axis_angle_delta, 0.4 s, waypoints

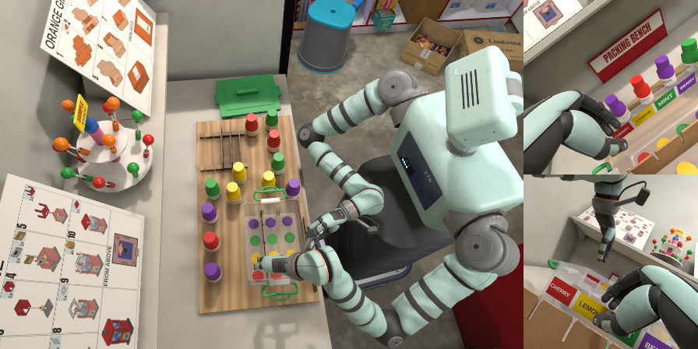R 381 64 120, 63 31 -71, 77 -10 63, 17, tips 13 25 104, 18 54 105, 3 54 105. L 539 110 185, 5 -23 -97, -98 15 -8, 13, tips 12 -26 105, 18 -52 105, 3 -52 105. Base. Camera 617 286 1109, -12 -42 -90, -97 25 1

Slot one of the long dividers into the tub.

right position: 0.8 -0.1 -4.8; rotation: -0.17 -0.96 0.20 1.7; gripper: 1.7; thumb: 0.0 0.0 0.0; middle: 0.1 0.1 0.0
left position: 0.1 -0.1 -0.1; gripper: 1.3; thumb: 0.0 0.0 0.0; index: 0.0 0.0 0.0; middle: 0.0 0.0 0.0
base: 0.0 0.0 0.0
